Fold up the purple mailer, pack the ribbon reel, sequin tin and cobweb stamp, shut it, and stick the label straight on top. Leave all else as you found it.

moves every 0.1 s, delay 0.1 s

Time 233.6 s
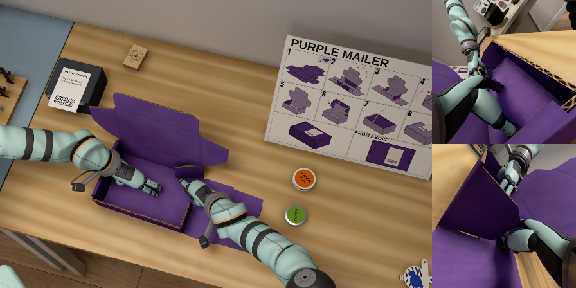C567 R486836360494597525438477575000t528566579i524593602m505534554e540755287 L449833364505600507405502530081t513509603i518411604m503410605e367750355

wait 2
Ri500501499
Lm499503501
Ri500500499
R504499495499498500500
R509498486498493499500
R514498481497489499500i500499500
R519497483495487500500
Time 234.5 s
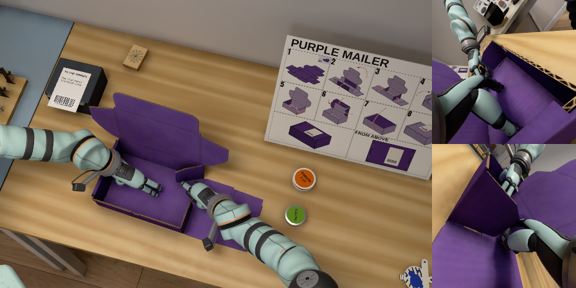C567 R488836357494597523434478572000t528566579i524593601m505534554e541753285 L449833364504600507405502530081t513509603i518411604m504410605e367750355

R523497488494487501500i500500501e500483500 Lm499503502
R526496493494487501500i500500501e499488501
R528493493495489501500e499489502
R529487491496492501500e502486497
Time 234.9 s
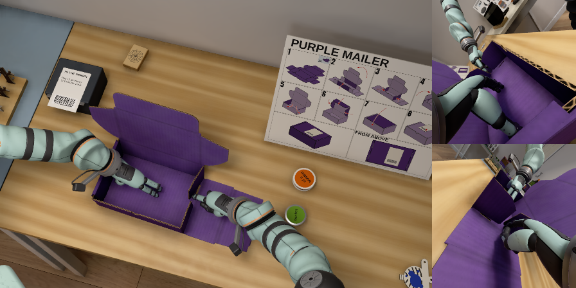C567 R500835350489598514420483557000t528566579i524592602m505534554e542744284 L449833364504600507405502530081t513509603i518411604m504410605e367750355

R530482488497496501500e506484489 Lm498503502
R532480484498499501500e510485481
R536480481499501502500
R541483479501503503500
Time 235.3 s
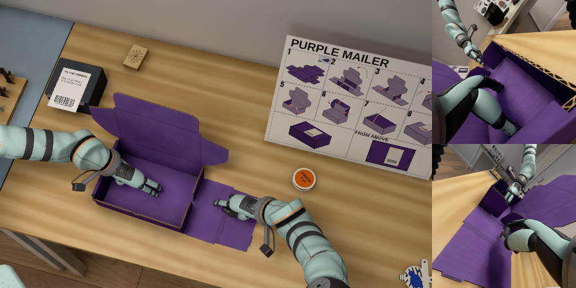C567 R513827344486598510418483554000t528566579i524592602m505534554e547737275 L449833364505600507405502530081t513509603i518411604m504410605e367750355

R534489484502503503500
R516496493
R503499499
hold
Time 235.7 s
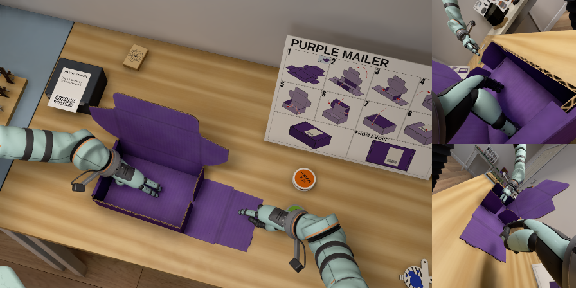C567 R525823338483598513420479556000t528566579i524592602m505534554e550737268 L449833364505600507405503530081t513509603i518411604m503410605e367750355

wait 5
Lm499503501
hold
hold
hold
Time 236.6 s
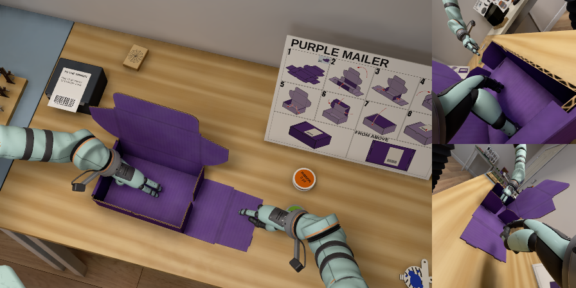C567 R524823338483598512420479556000t528566579i524592602m505534554e550737268 L449833364505600507405502530081t513509603i518411604m503410605e367750355

hold
hold
hold
hold
Lm498502501
hold
hold
hold
Lt502496500
hold
hold
Lm498503502
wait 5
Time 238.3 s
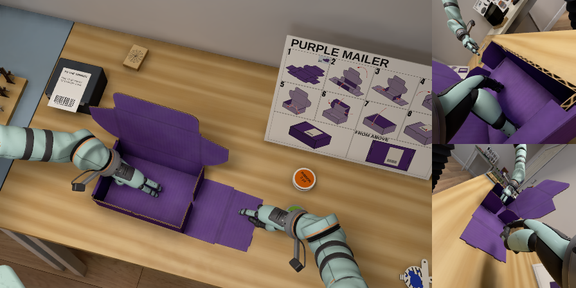C567 R524823338483598512420479556000t528566579i524592602m505534554e550737269 L449833364505600507405502530081t513509602i518411604m503410605e367750355

hold
Lm498504502
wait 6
Rt500499501 Lm499505502
Rt499490511i497500501m500500501
Rt496469523i493499501m500501504
Rt492447526i492497502m501502506
Rt488437515i492497501m501501505
Rt488450503m500502505
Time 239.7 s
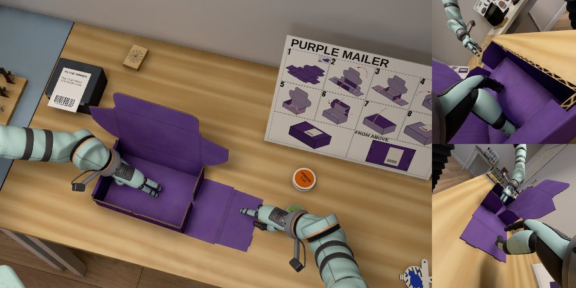C567 R524823338483598512420479556020t523530605i517591603m505535558e550737268 L449833364505600507405502530081t513509602i518411604m504410605e367750355

Rt492470496 Lt502497501m498505502
hold
hold
Lt503496501
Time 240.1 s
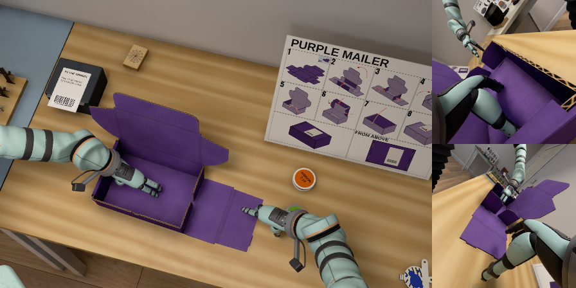C567 R524823338483598512420479556059t513492604i513589604m505536562e550737268 L449833364505600507405503530081t513510602i518411604m503410605e367750355

hold
hold
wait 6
R496505503499501499500t500508501i499496501
R492512506t500511497i499491500 Lm498504501
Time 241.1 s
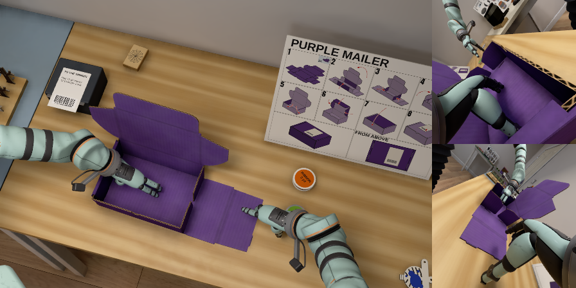C567 R524824339484598512420480557059t513491603i513588604m505536562e549737269 L449833364505600507405503530081t513509602i518411604m503410605e367750355

R491514508499501498500t500515492i500489497
R492514507498502498500t500513487i500488490
R492514507498502498500t500508491i500489489
R492513507499502498500t500506500i501492499
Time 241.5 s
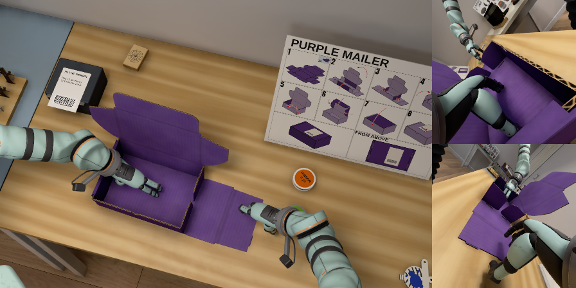C567 R521830342486598510421483559035t513507595i513574599m505536562e548740273 L449833364504600507405502530081t513509602i518411604m503410605e367750355

R495507504t500499499i500501498
Rt500502498i500499498
Rt500510497i501490496m500500499
Rt499498499i499501498m500500501 Lm499504502
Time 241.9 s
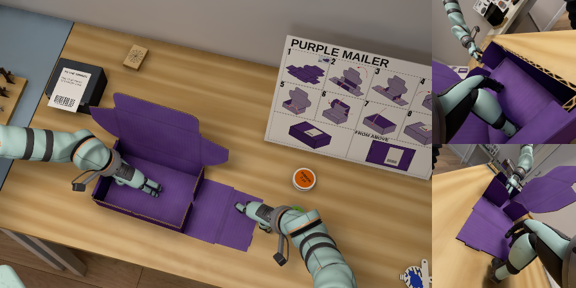C567 R519833343487599510421484560031t513510593i513570595m505536562e547742276 L449834364504600507405502530081t513509602i518411604m503410605e367750355

Rt500500499i500500499
Rt500496498i499504497
hold
R500500500
R499504501499500499500
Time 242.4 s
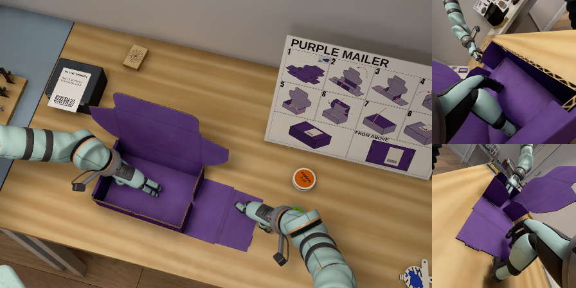C567 R519833343487599510421484560029t513511591i513568592m505536563e547742276 L449833364505600507405502530081t513509602i518411604m504410605e367750355

R498507501499500498500 Lt503496500
R498507501499500498500
R498507501498500499500 Lm498504502
R496504502499500499500
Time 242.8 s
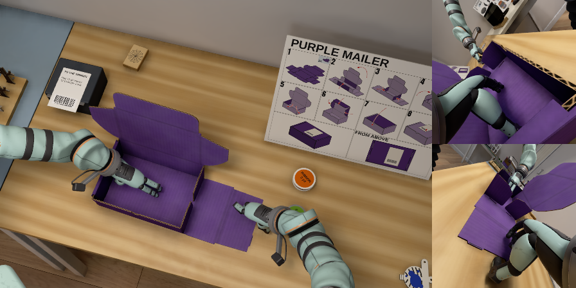C567 R518836343490599508421487560030t513510591i513569591m505536563e546744278 L449833364505600507405502530081t513509602i518411604m504410605e367750355

R494501502 Lt503497501
R492501503t500499500
R492501503
hold
